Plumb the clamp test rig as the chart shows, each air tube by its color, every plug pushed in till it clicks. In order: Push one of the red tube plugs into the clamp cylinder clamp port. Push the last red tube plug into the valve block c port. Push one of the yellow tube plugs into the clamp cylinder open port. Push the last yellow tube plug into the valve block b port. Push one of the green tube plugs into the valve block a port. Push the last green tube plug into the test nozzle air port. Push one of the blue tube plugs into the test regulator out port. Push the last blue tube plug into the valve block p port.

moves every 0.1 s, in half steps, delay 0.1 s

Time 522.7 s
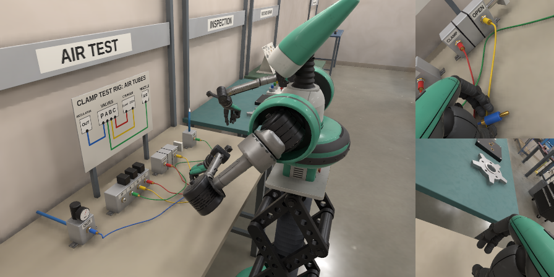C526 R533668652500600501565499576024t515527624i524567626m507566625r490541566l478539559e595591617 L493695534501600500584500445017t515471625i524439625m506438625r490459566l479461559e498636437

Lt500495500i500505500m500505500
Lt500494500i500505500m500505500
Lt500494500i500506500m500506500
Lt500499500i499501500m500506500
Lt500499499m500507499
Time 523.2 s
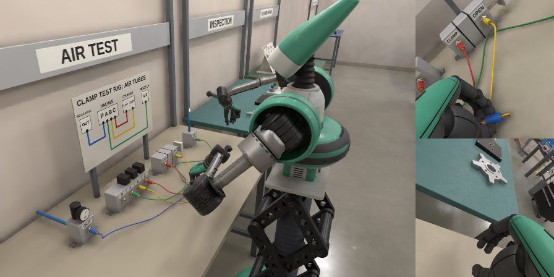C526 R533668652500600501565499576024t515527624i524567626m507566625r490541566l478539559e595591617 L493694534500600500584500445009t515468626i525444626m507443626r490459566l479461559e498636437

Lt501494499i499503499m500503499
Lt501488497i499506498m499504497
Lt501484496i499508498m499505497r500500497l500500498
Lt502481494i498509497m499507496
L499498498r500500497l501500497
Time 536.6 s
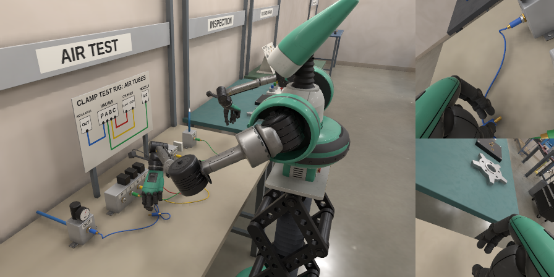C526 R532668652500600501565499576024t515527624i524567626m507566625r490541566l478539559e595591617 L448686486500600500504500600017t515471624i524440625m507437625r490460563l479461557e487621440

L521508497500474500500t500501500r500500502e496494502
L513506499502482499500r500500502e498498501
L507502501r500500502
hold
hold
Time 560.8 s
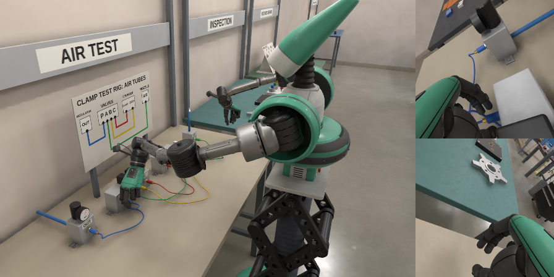C526 R532668652500600501565499576024t515527624i524567626m507566625r490541566l478539559e595591617 L425683491497600502522499598024t515473624i524433625m506434625r490459564l478460558e484614452

L518476487
L534456482499500498500r500501501l501501501
L550446475
L570450465498500496500
L581462460e505492425
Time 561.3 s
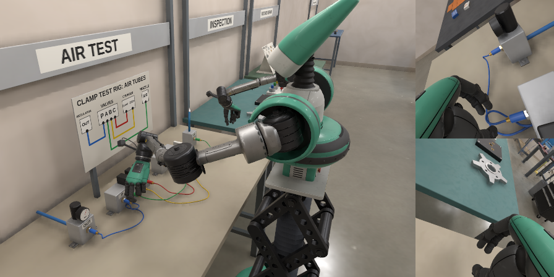C526 R532668652500600501565500576024t515527624i524567626m507566625r490541566l478539559e595591617 L435673486497600501522499597024t515473624i524433625m506434625r490460566l479461560e483612438

L580470463498500496500e502480437
L565478470497500495500e499470454
L545486479e498474472
L525492488e499486487
Le498492496
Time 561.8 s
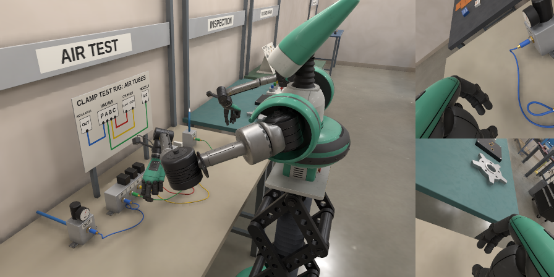C526 R532668652500600501565500576024t515527624i524567626m507566625r490541566l478539559e595591617 L450668479499600500522500597024t515473624i524433625m506434625r490460566l479461560e483606426

hold
hold
hold
hold
hold
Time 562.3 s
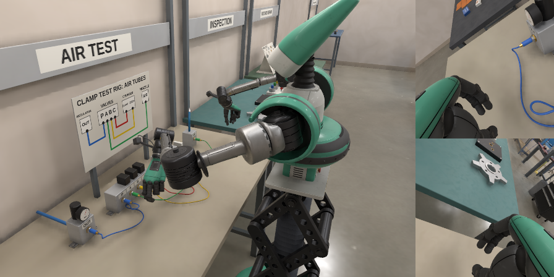C526 R532668652500600501565499576024t515527624i524567626m507566625r490541566l478539559e595591617 L450668479500600500522500597024t515473624i524433625m506434625r490460566l479461560e483606426

hold
hold
hold
hold
hold
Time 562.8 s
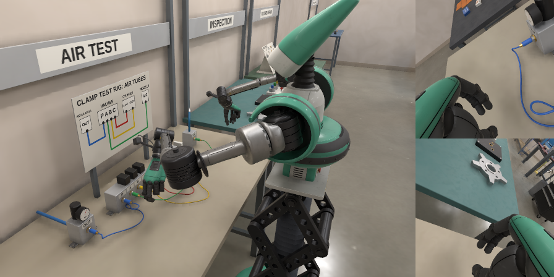C526 R532668652500600501565499576024t515527624i524567626m507566625r490541566l478539559e595591617 L450668479500600500522500597024t515473624i524433625m506434625r490460566l479461560e483606426

done
